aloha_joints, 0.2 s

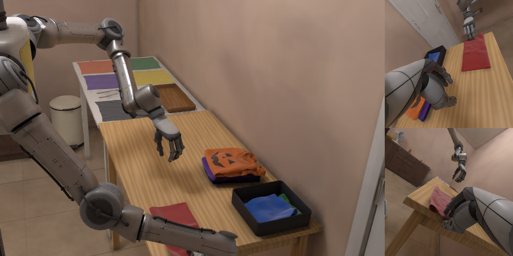R joints 31 25 10 41 84 -101 -109, 571 -313 788, 0 52 -85, 0 85 52, 16, tips 16 34 135, 25 67 136, 6 67 135, -11 68 131. L joints 67 53 -104 112 23 -28 62, 564 98 913, 0 0 -100, -62 78 0, 35, tips 14 -25 134, 25 -76 135, 6 -76 135, -11 -77 131. Torso joints 851. Base. Camera 289 -1330 1747, 23 87 -44, 97 -23 4
[1.170, 0.931, -1.822, 1.960, 0.407, -0.495, 1.074, 0.34, 0.014, -0.025, 0.134, 0.025, -0.076, 0.135, 0.006, -0.076, 0.135, -0.011, -0.077, 0.131, 0.546, 0.439, 0.170, 0.716, 1.458, -1.760, -1.894, 0.16, 0.016, 0.034, 0.135, 0.025, 0.067, 0.136, 0.006, 0.067, 0.135, -0.011, 0.068, 0.131, 0.851, 0.000, 0.000, 0.000]

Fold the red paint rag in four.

[1.171, 0.931, -1.822, 1.960, 0.407, -0.495, 1.074, 0.34, 0.014, -0.026, 0.134, 0.025, -0.076, 0.135, 0.006, -0.077, 0.135, -0.011, -0.077, 0.131, 0.569, 0.379, 0.345, 0.704, 1.269, -1.825, -1.913, 0.15, 0.016, 0.034, 0.134, 0.025, 0.066, 0.136, 0.006, 0.065, 0.135, -0.011, 0.067, 0.131, 0.851, 0.000, 0.000, 0.000]
